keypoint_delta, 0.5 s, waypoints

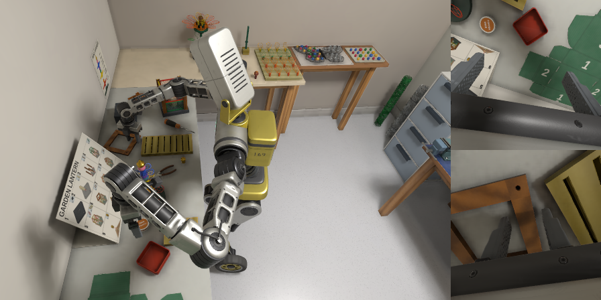R -436 1100 1001, 0 100 0, 97 0 -25, 44. L -234 786 395, 0 100 0, 30 0 -95, 110. Base. Camera 1925, 4 76 65, 100 -5 0

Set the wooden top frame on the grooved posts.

R500510500528500493472500507 L500500500 B500500500
